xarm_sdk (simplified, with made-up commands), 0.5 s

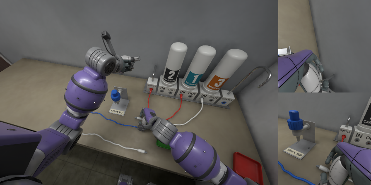R 363 72 37, -6 45 -89, 99 13 0, 15, tips 17 26 106, 17 68 108, 6 43 74, -10 40 66. L 547 132 281, 69 -68 -25, -35 -61 71, 15, tips 17 -26 106, 17 -68 108, 6 -44 75, -10 -41 66. Base. Head 14 52. Camera 131 18 589, 60 15 -79, 24 -97 0
right.set_servo_cartesian([362.6, 71.7, 36.9, -179.9, -26.9, 97.1])
right.set_gripper_position(135)
right.move_thumb(17.1, 25.5, 106.1)
right.move_index(17.1, 68.0, 107.6)
right.move_middle(6.3, 43.5, 73.8)
right.move_ring(-9.8, 40.0, 66.0)
left.set_servo_cartesian([547.1, 132.1, 280.5, 109.2, -41.6, 32.4])
left.set_gripper_position(134)
left.move_thumb(17.1, -25.8, 106.4)
left.move_index(17.3, -68.2, 108.2)
left.move_middle(6.2, -43.6, 74.7)
left.move_ring(-9.9, -40.5, 66.1)
base.move(0.0, 0.0, 0.0)
head.move(13.9, 52.1)

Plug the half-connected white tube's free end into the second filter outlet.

right.set_servo_cartesian([366.6, 56.8, 35.6, -179.8, -27.0, 97.4])
right.set_gripper_position(136)
right.move_thumb(17.1, 25.6, 106.0)
right.move_index(17.1, 67.9, 107.6)
right.move_middle(6.3, 43.5, 73.9)
right.move_ring(-9.8, 40.0, 66.1)
left.set_gripper_position(135)
left.move_thumb(17.0, -26.1, 106.5)
left.move_middle(6.2, -43.7, 74.8)
left.move_ring(-9.9, -40.4, 66.8)
head.move(13.8, 51.9)
